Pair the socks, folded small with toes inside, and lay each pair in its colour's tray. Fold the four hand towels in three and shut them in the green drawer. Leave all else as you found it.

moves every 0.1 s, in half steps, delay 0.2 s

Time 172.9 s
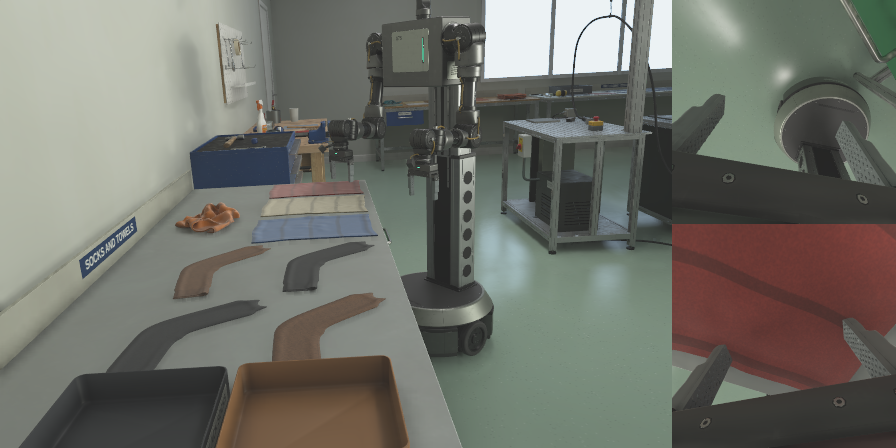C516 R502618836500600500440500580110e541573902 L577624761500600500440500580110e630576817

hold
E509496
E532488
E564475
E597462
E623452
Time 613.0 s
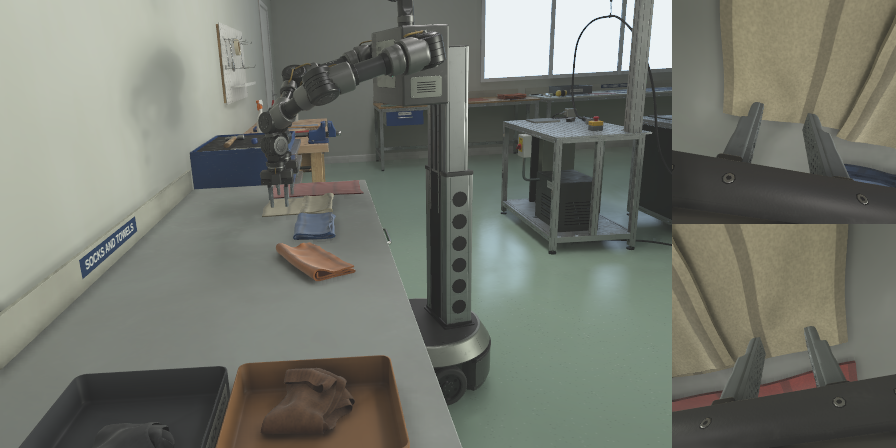C516 R444619783500600500400500502040e460513831 L443619734501600500600499499040e488516707

R483512502
R496502499 L496502499
L500498498
hold
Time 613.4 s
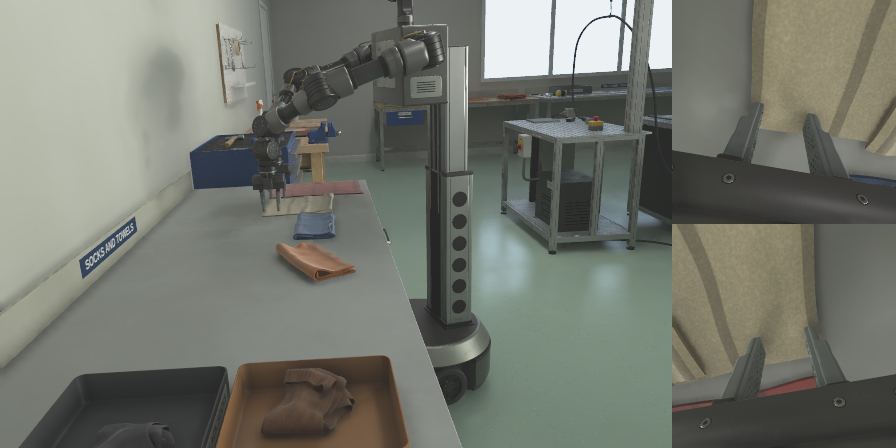C516 R438622784500600500400500502040e461516827 L437623734501600500600499498040e487520719

R498502500 L500502500
R491510502 L499510504
R489518504 L501516506
R491514502 L501512506
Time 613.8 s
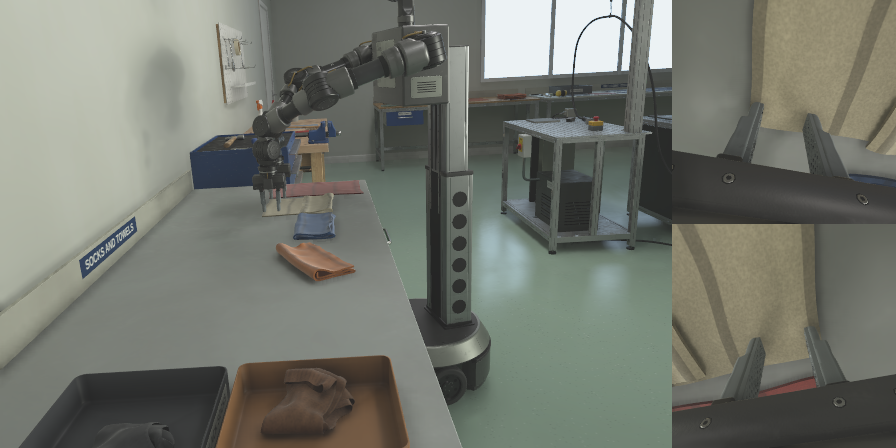C516 R438622783500600500400500502040e462516827 L437623734500600500600500499040e487520719

R498506502
hold
hold
hold
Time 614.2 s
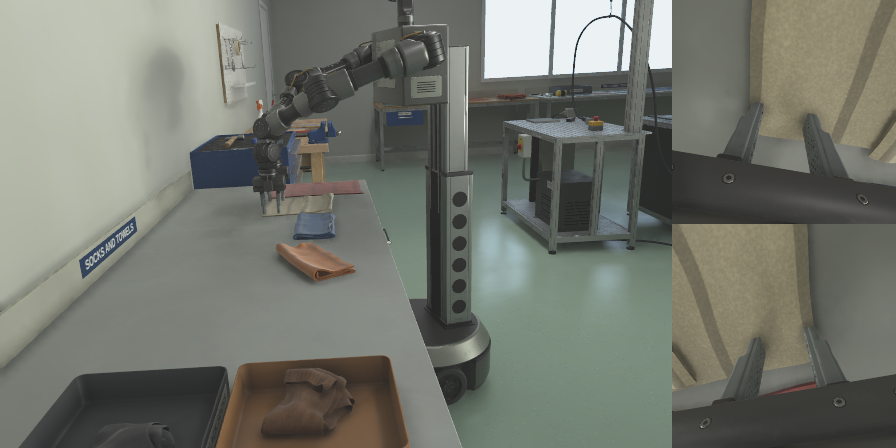C516 R436625783500600500400500502040e463518826 L437625735500600500600500498040e488522721

hold
hold
R500500502
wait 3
R500502500 L500502500
R500504500 L500504500
R500508500 L500508500
R500508500 L500508500
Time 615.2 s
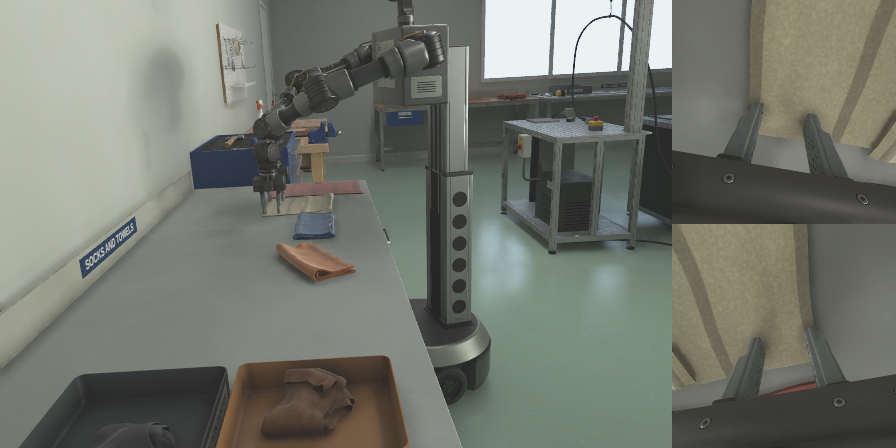C516 R436625784500600500400500502040e463518826 L437625734500600500600500499040e488522721

R500510500 L500508500
hold
R500508500
L500508500
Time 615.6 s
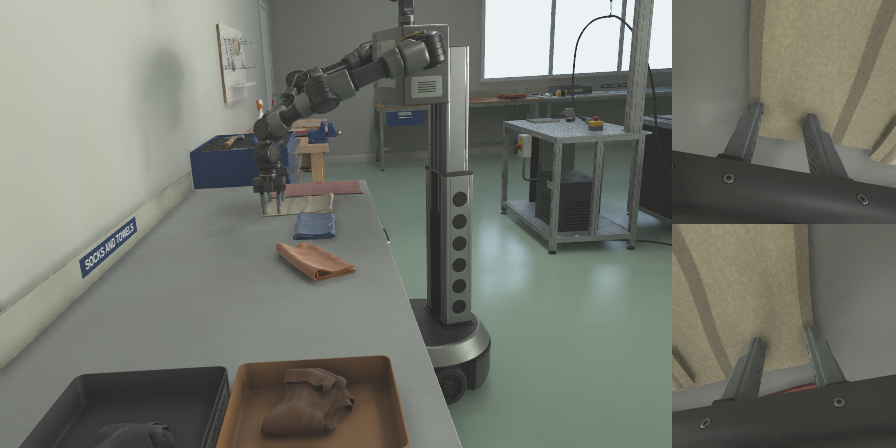C516 R436625784499600500400499502040e463519826 L437625734500600500600500499040e488523722

R502508500500500498492 L502508500500502500492
R506508501 L506508499
R510508500500500500490 L510508500500500500490
R510508500500500500492 L511508498500500498492
R512508501500500498490 L513508499500500498490
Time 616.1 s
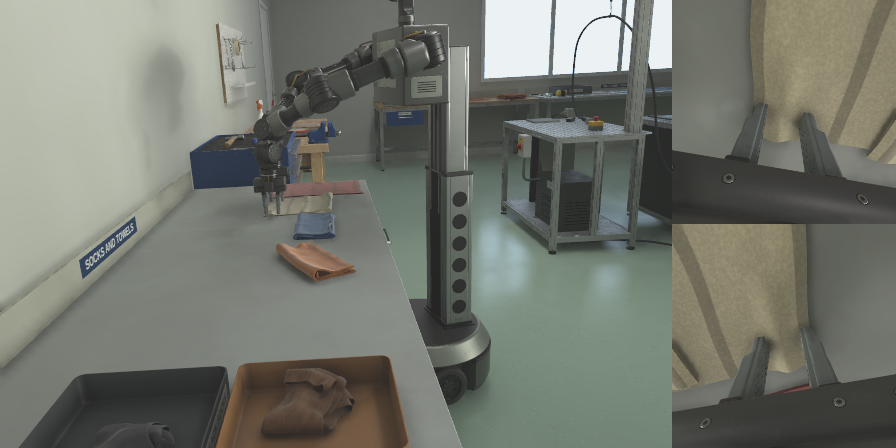C516 R437625784500600500400500502032e463519826 L437625735500600500600500498032e488523721

R512508501500500498492 L513508499500500498492
R512508501500500498490 L513508499500500500490
R515508499500500498492 L515508499500500500492
R513508499500500498495 L513508499500500498495
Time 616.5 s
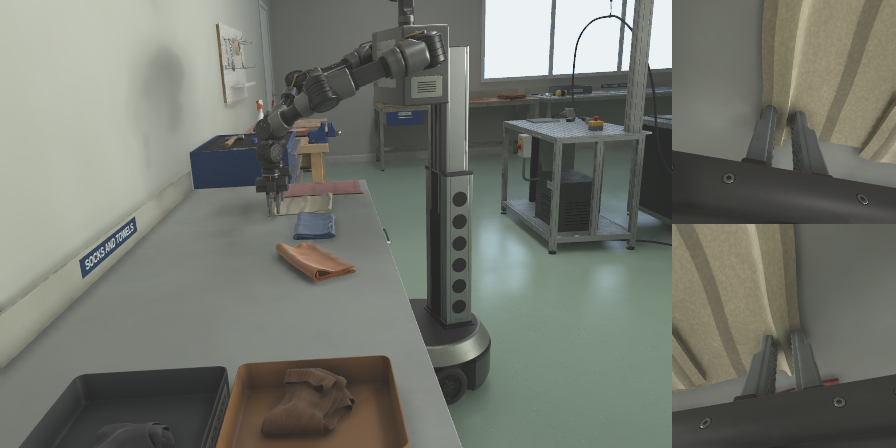C516 R439625784500600500400500502010e462519827 L440625735500600500600500498011e488522718

hold
hold
hold
R512494501500500500500 L511496498500500500500
R518480500500500502500 L517482498500500502490
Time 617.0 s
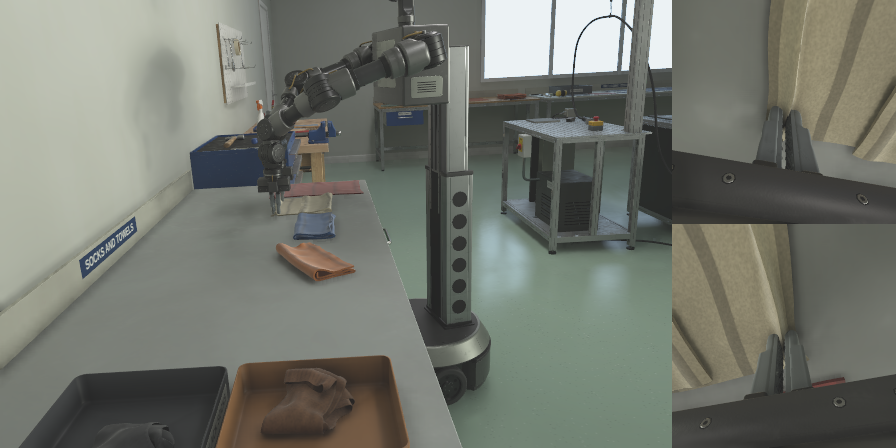C516 R440625784500600500400500502005e462519828 L441625735500600500600500498005e488521715

R521470499499500504500 L521472499501500504500
R523468499501500504500 L521468499501500504500
R527470500 L525472500501500504500
R526472502501500504500 L523474499501500504500
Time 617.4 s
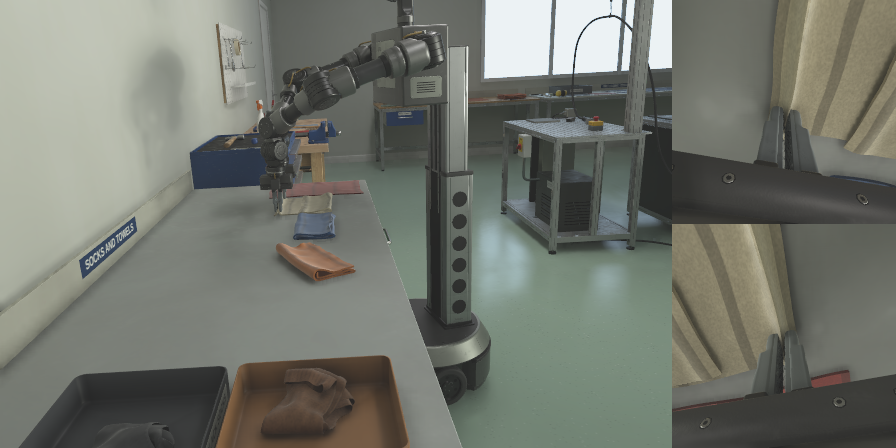C516 R443622784498600500400498502005e460516831 L443622734498600500600502498004e489519708

R526476502499500506500 L524478501501500506500
R529476500500498508500 L524480501500500508500
R531478501500500510500 L527480500500500510500
R533478499502500511500 L531480497500500510500
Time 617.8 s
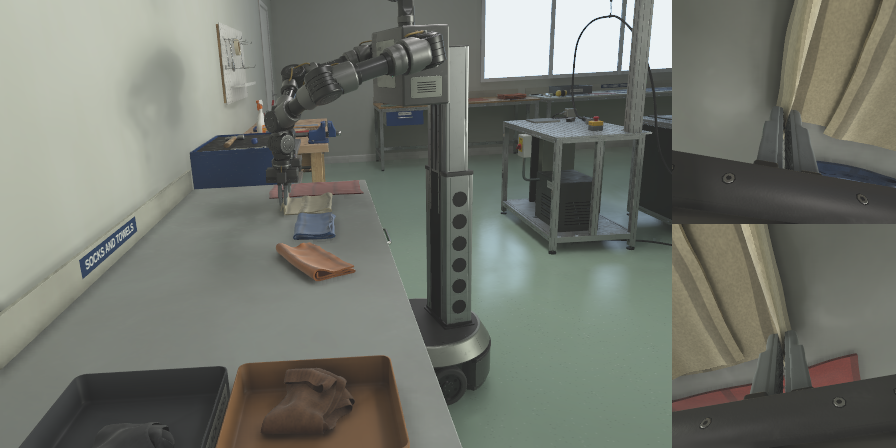C516 R448616784495600500400495502005e459512834 L448617734495600500600505498004e490515699

R535480500502500511500 L533482497500500510500
R535482498502500511500e501486488 L533484499500500510500
R535488500500500510500e501488488 L533490499502500511500
R535492500500500510500 L533494499501500513500
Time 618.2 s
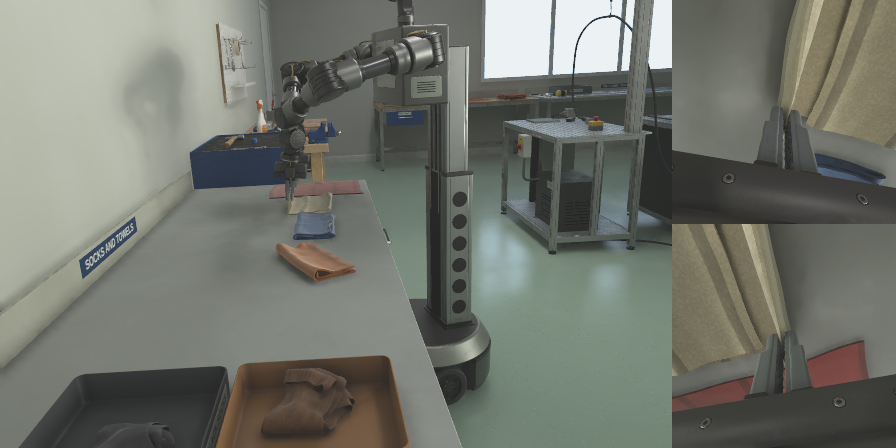C516 R455612783487599500401487502004e458509834 L454613734487599500599513498004e493512691

R537500500501500513500 L533500499499500512500
R535506500501500513500 L535504500499500514500e513504478
R535512500501500515500 L535510500501500515500
R533514499501500515500 L535512500501500515500
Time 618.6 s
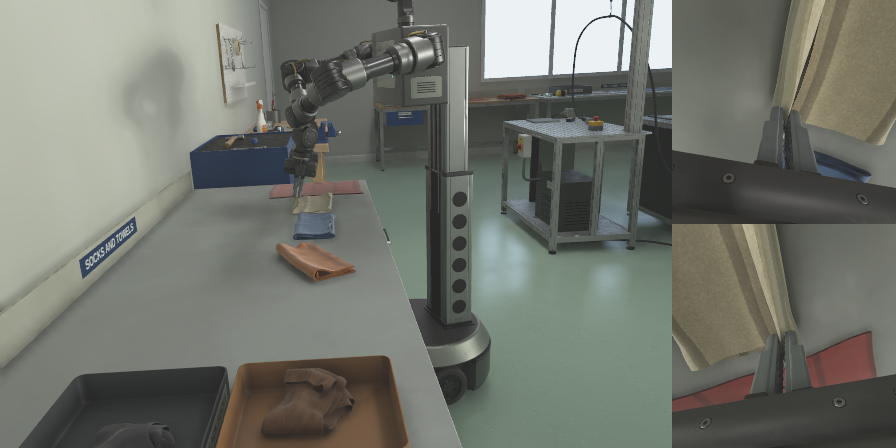C516 R462610783479598500402479502004e459508831 L461611734479598501598521498004e496512685

R533518499501500515500 L533516499501500515500
R531518499501500515500 L531516499499500514500
R529520500501500513500 L529518498499500512500
R527520500502500511500 L525518500500500510500
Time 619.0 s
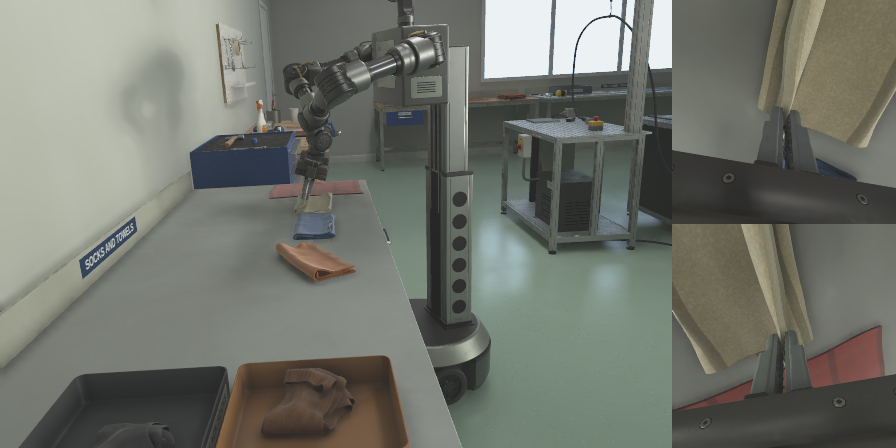C516 R469613783470595500405470502004e461512825 L468614734470595501595530498004e500515680

R524522501500500510500 L523520499500500508500
R522522501500500508500 L523520499500500508500
R520524501500500508500 L520522501500500508500
R516524500500500508500 L518520500500500508500
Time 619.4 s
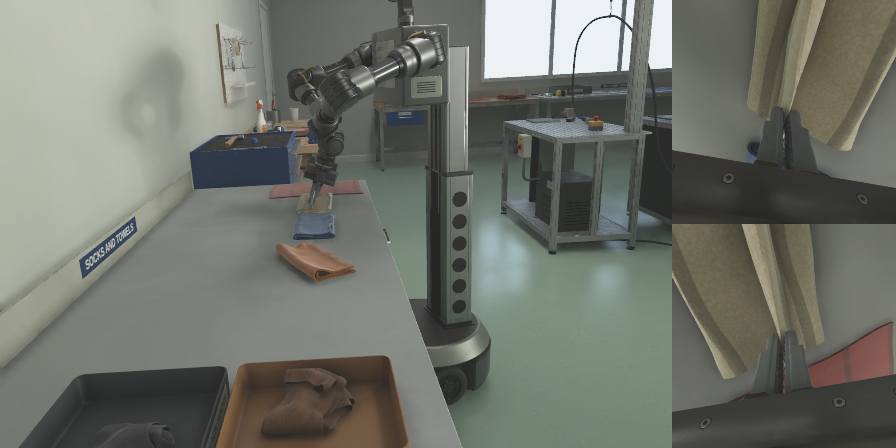C516 R474617783463593501407463502004e466518818 L473617734463593501593537498004e503520678

R512516501 L513512499501500506500
hold
L500502500
hold
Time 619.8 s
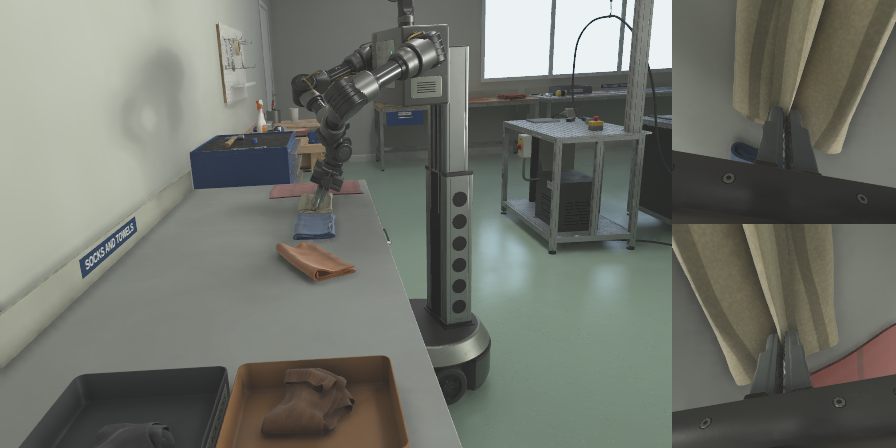C516 R478621783458591501409458502005e469523814 L477621734458591501591542498004e506525676

hold
hold
R496498501500500492510 L496498501500500492510
R494496501500500484520 L493494503500500484521
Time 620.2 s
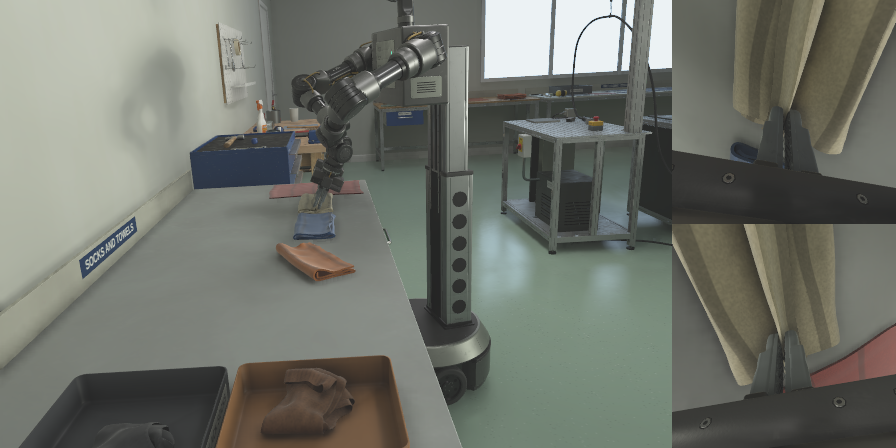C516 R478621783458591500409458502005e469523814 L477621734458591501591542498004e507525676

R492494500501500480500 L491492502499500479500
R494494501501500480531e478478532 L494494501499500479531e477474521
R498494500499500479500 L500496500499500479500
R502494498499500479516 L502496498499500479515
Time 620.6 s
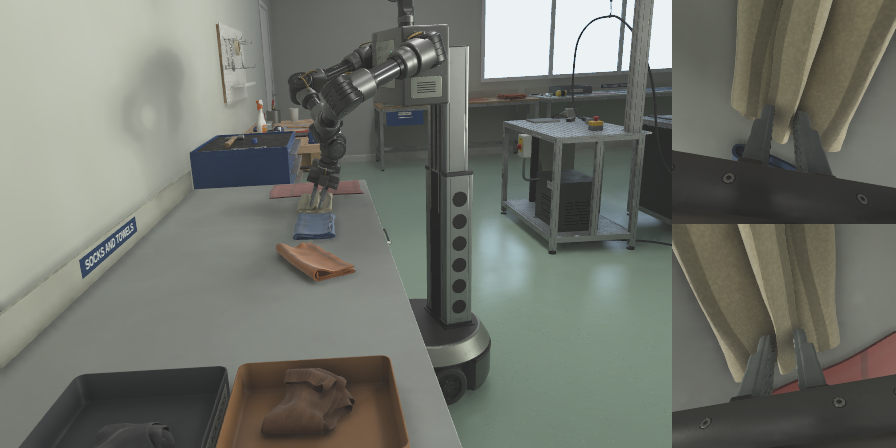C516 R477620783468595501405468502027e466521819 L476620734468595501595532498027e504523678

R504496499499500479500 L504496501499500479500
R504498501501500480500 L504496501499500479500
R510500500500500484500 L508500502500500484500
R515502499499500487500 L514502501501500488500
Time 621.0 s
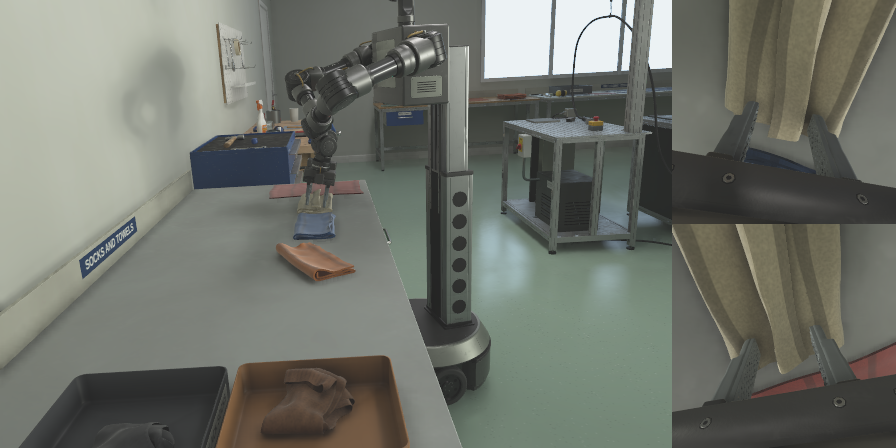C516 R477620783482598500402482502050e463518825 L476620734482598500598518498050e500519682

R525502500500500490500 L525502500500500490500
R533502499500500490500 L533502497500500490500
R541502499500500490500 L541504499500500490500
R545504500500500490500 L545504500500500490500
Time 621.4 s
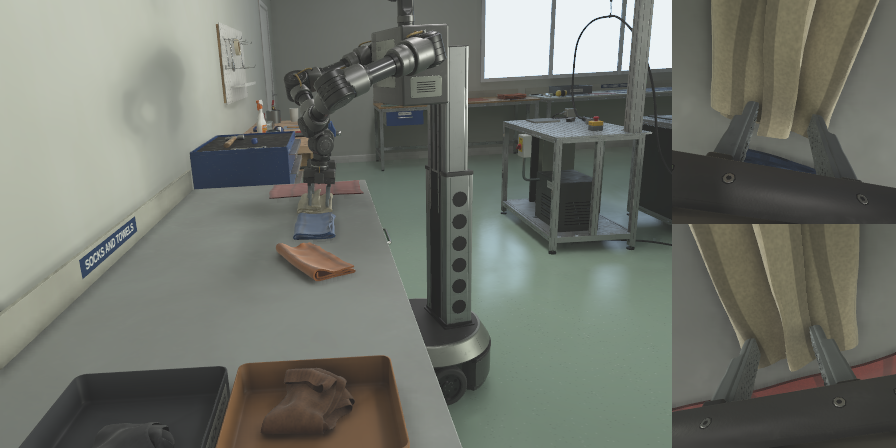C516 R481620783491600500400491502050e462518828 L480620734491600500600509498050e499518683

R545504500500500490500 L545502500498500489500
R545502500498500491496e503506495 L543500500500500490497
R543494502497500495500 L542494497
R540488503495500497493 L541488493505500497494
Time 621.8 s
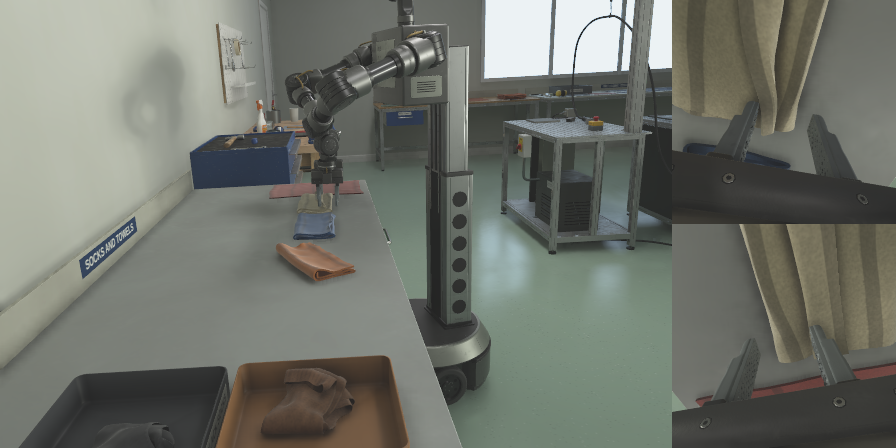C516 R490621783498600500400498502050e463521828 L489620734498600500600502498050e500519682

R539478507494500499500 L540478489506500499500e518484465
R540470511494500499497 L540470485508500500497
R542462514494500501500 L541462481506500499500
R540462515494500501500 L539462480506500499500
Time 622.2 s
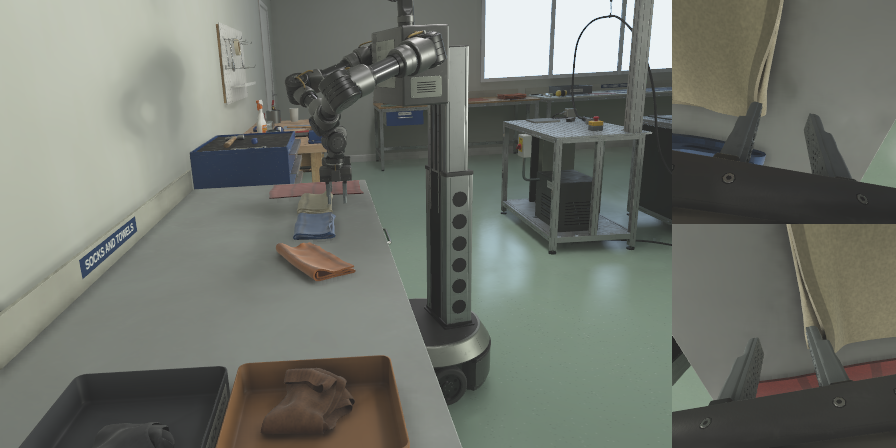C516 R498617784500600497400500502040e463521827 L497617732500600503600500498040e503519678

R526474510 L525474487
hold
hold
hold
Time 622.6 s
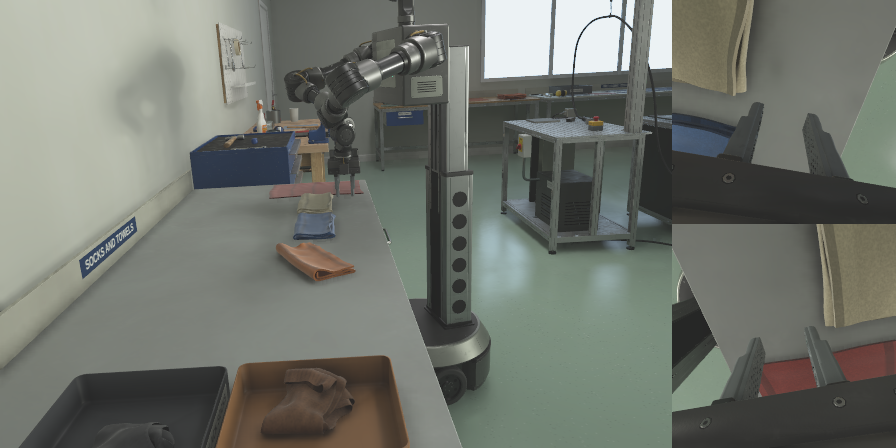C516 R505611786499600493400500502040e462518827 L503611729500600507600500498040e507514670

L500500500
B500500499
B500500491
B500500476
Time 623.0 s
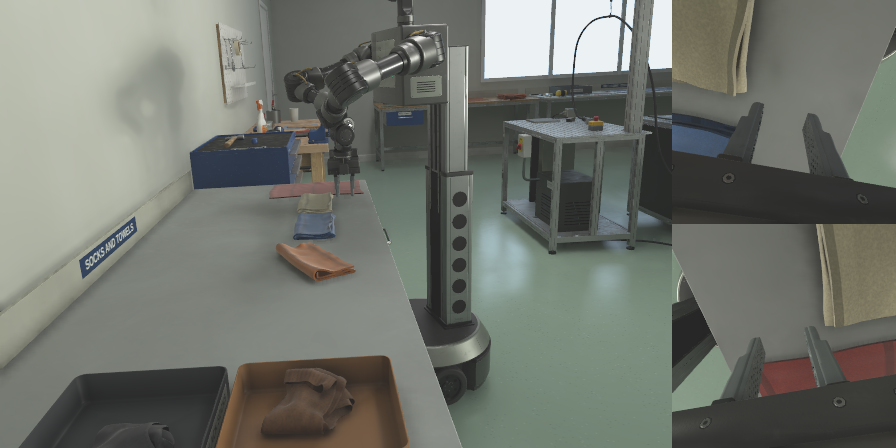C516 R504611786500600493400500502040e462518827 L503611729500600507600500498040e507514670

R499500504 B500500460
L497500505 B500500447
B500500438
B500500432
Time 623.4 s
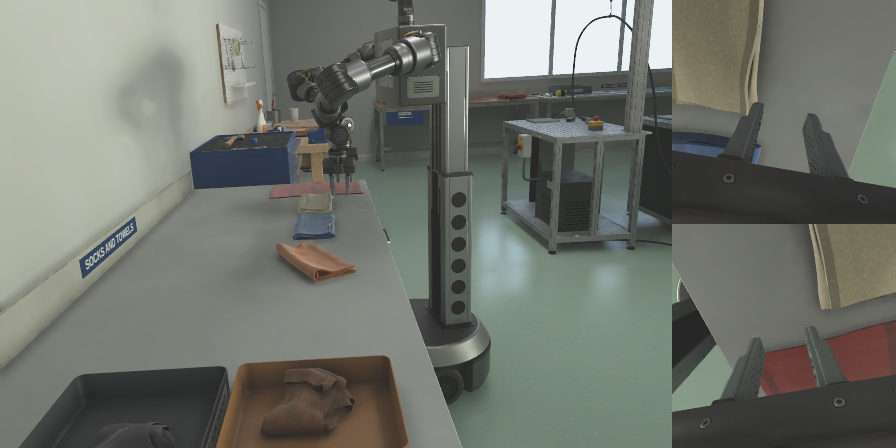C516 R504611792499600493401500510040e464518835 L498611735501600507599500489040e499514675

R502500500500502500500 B500500430
B500500435
B500500442
B500500452
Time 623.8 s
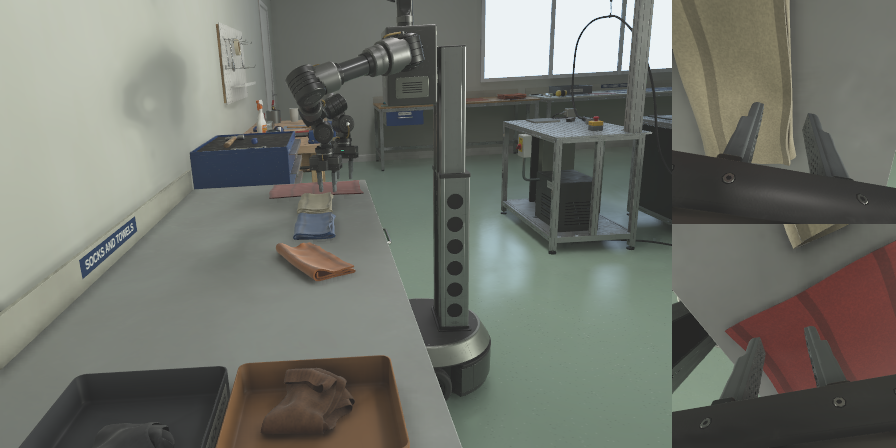C516 R504611808498600494405500531040e474518857 L487611754502600506595500470040e477514693

B500500467
R500498498 B500500484
R499498496500498500500 L501500496
hold
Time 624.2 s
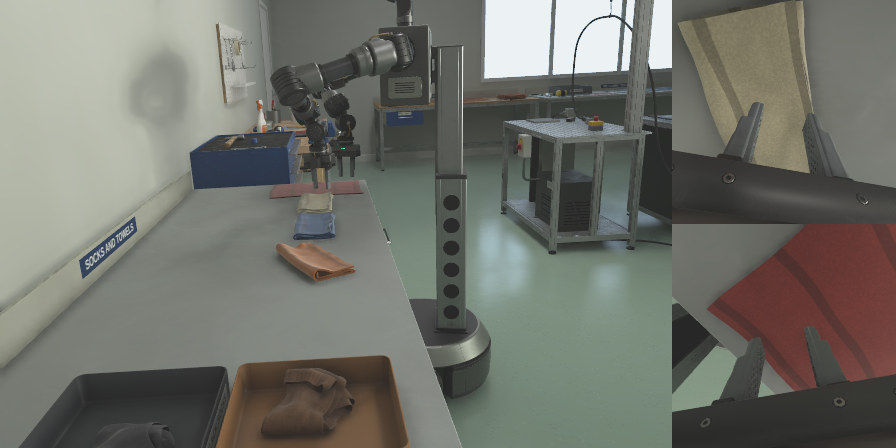C516 R507611818497600494410500543040e484518872 L482611766503600506591500458040e463514709

hold
hold
hold
R500500541500492500500 L523500536500492500500
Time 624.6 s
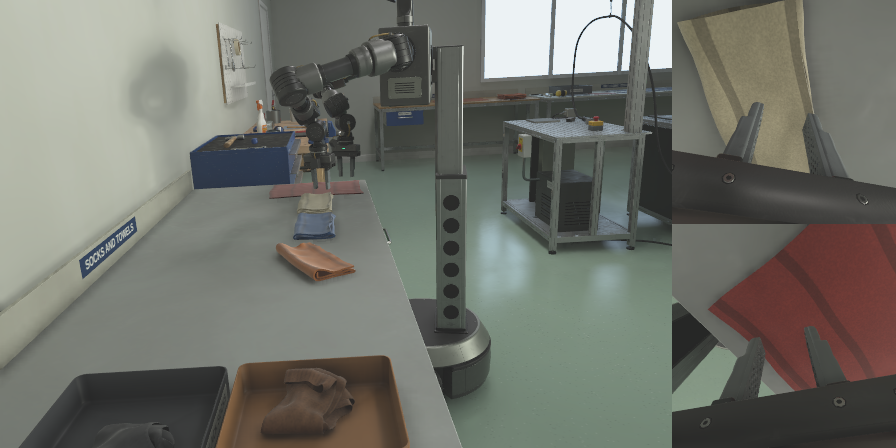C516 R506611817497600494409500542040e484518873 L482611765503600506591500458040e462514710

R501500579500486500500 L546500571498486500500
R501500600502482500500 L558500591498482500500
R502502595500482500500 L556500589498482500500
R504504583500482500500 L552502578498482500500
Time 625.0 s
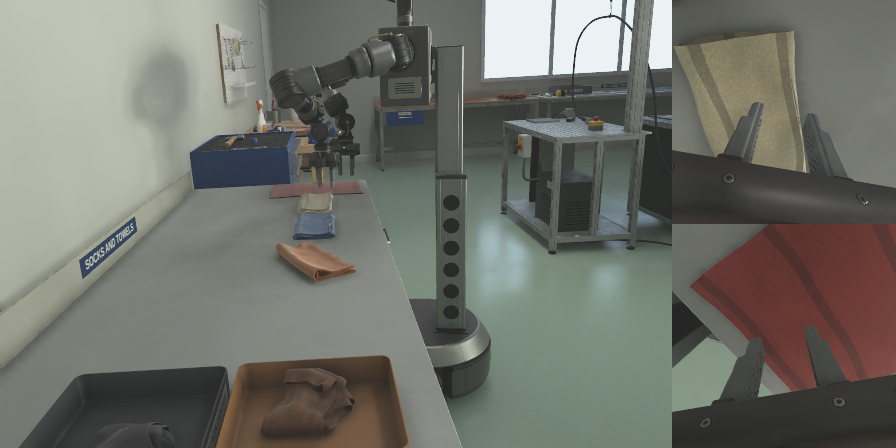C516 R506611827498600494407500536040e485518881 L488611774502600506593500464040e461517718

R507502570502484500500e522488573 L547504566498482500500e504514605
R507502558502484500500 L544504559500482500500e511512598
R506504554502482500500 L542504557500482500500e512502593
R507506549502482500500 L539504554498482500500e511492590
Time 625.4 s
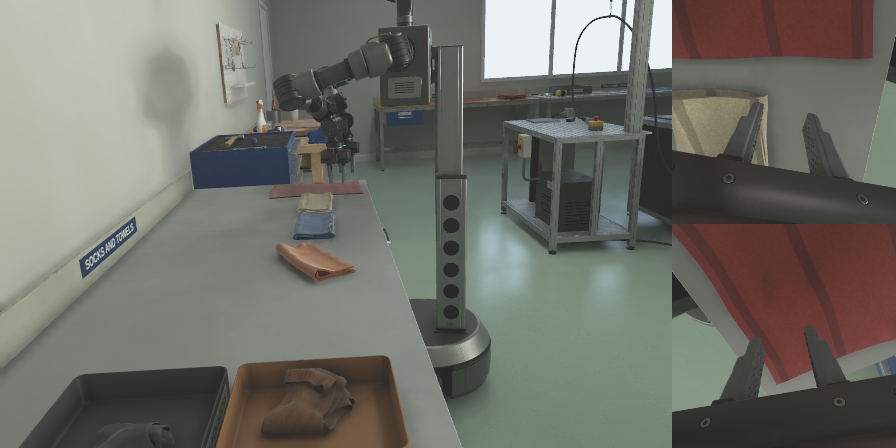C516 R507612844498600494403500524040e490516898 L498612790501600505597500476040e460521741

R511506545502482500500 L536504550498484500500e515496581
R511508535502482500500 L534506540498484500500e516506562
R511508524502482500500 L531508533500482500500e520514551
R511508514502482500500 L527510525500482500500
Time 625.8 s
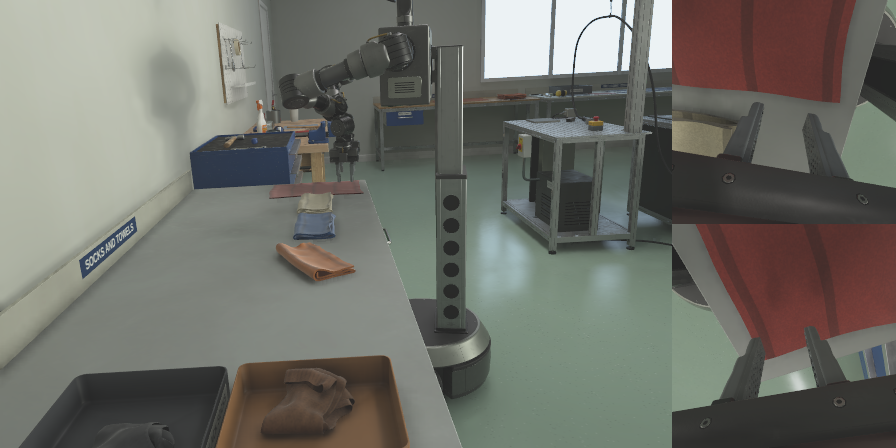C516 R509613854499600495401500511040e494515908 L506613800501600504599500488040e463521759

R512514508502484500500 L524516520498484500500
R515538501504490499500 L521536514496490501500
R516558497508496498500 L518556511494496499500
R511544496 L511544504494498499500
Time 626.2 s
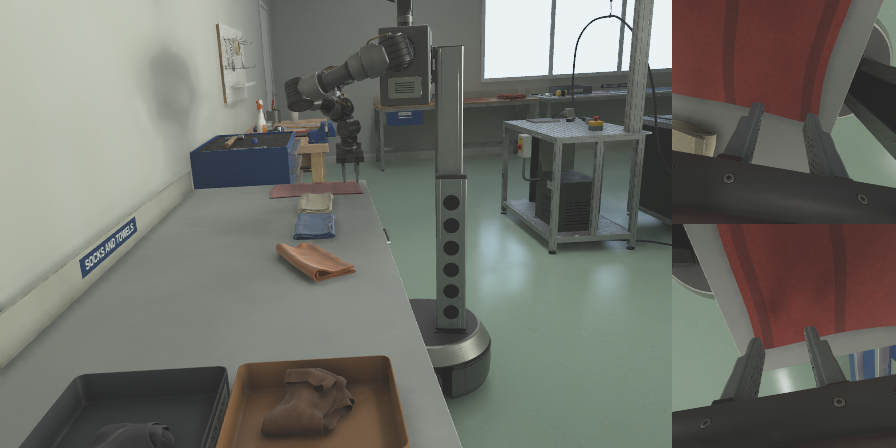C516 R511616856500600497400500500040e496516912 L511616805500600503600500500040e467524768

hold
hold
hold
hold
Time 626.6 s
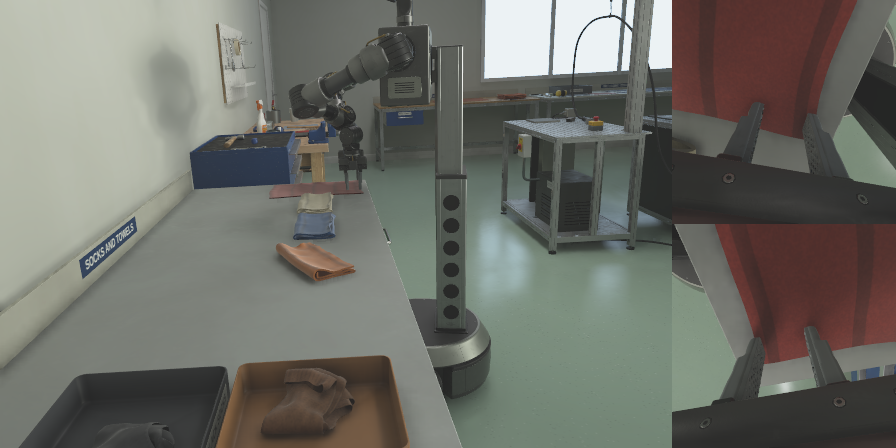C516 R513623856501600500400501499040e497523908 L513623806500600499600500502040e470530771

R494508501500500502500 L502508502
R490514500 L504514499502502502500
R494512499
L502502500
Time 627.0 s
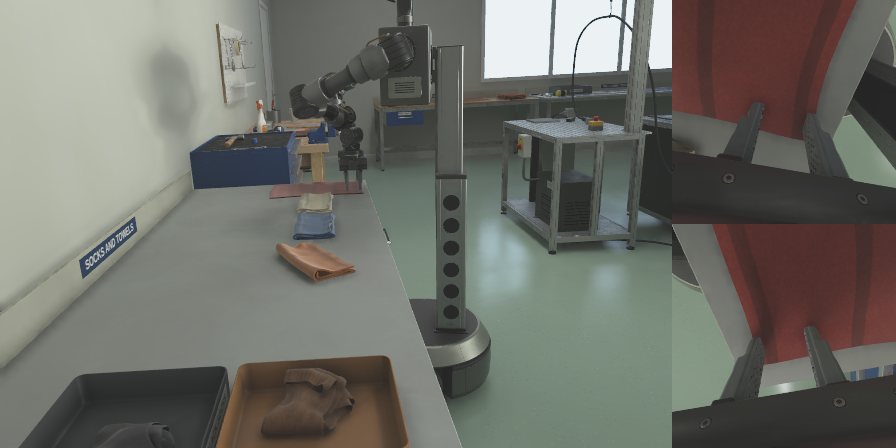C516 R512624856500600500400500499040e497523908 L514624807500600500600500501040e470531771

hold
hold
hold
hold
hold
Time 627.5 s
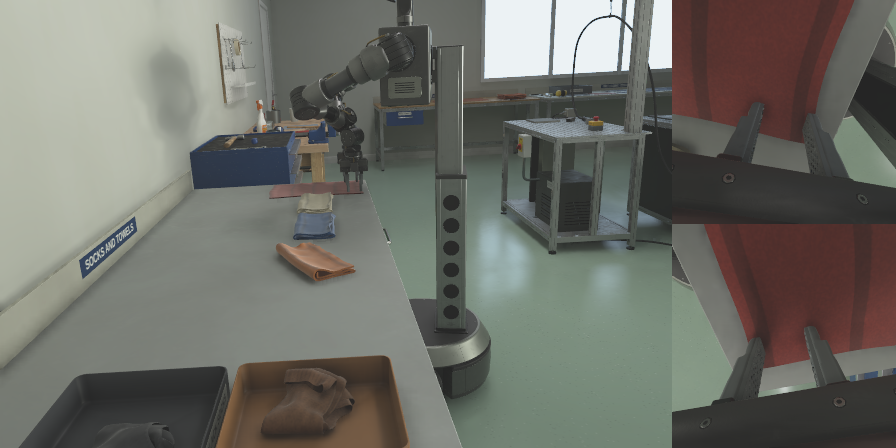C516 R512625856500600500400500499040e497524908 L514624806499600501600501501040e471532770

R500500498
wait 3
L500502500
R502502500 L500504500
R502506500 L500506500
R500508500 L500506500
R500508500 L500508498
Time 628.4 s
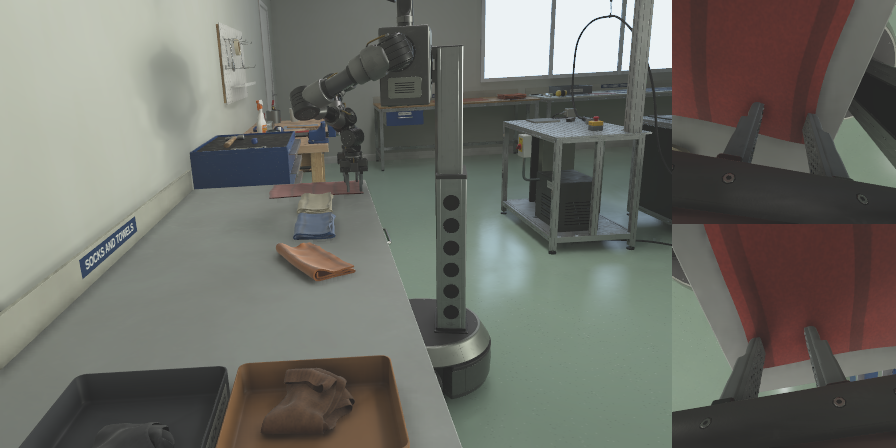C516 R512625856500600500400500499040e497525908 L514625806499600501600501501040e471532770

hold
hold
R500506500
R498506500500500500492 L498504498500500498492
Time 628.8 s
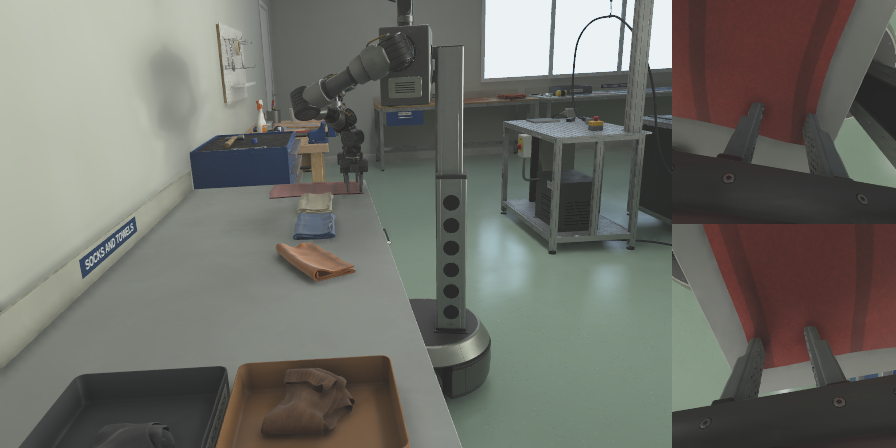C516 R512625856499600500400499499040e497525908 L514625806499600501600501501040e471532770

R494506499 L494506499
R490506500500502500490 L492506500500500500490
R488506500500502500490 L487506498
R488504500500500500490 L487506498498500500490
R486506501500500500490 L485506499498500500490
